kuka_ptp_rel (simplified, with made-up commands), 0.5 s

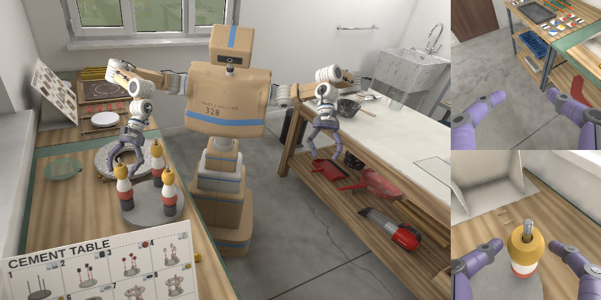R joints 124 39 -109 97 -65 -22 -117, 605 -318 1004, 76 -11 -64, -14 -99 0, 58, tips 0 -37 146, 0 37 146. L joints 150 58 -112 112 -73 -3 -128, 510 374 1103, 77 -1 -64, -1 -100 0, 52, tips 0 34 146, 0 -34 147. Torso joints 383. Base. Camera 1288 48 1634, -81 -2 -59, -9 99 8

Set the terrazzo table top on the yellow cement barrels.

R: PTP_REL {A1 7.32, A2 0.22, A3 3.35, A4 13.55, A5 -7.05, A6 2.58, A7 9.54}
R: GRIP(58.1)
L: PTP_REL {A1 -2.97, A2 -15.68, A3 1.03, A4 1.67, A5 -1.45, A6 -4.93, A7 20.44}
L: GRIP(52.0)
SET_base({forward 0.0, left 0.0, turn_left -0.04})
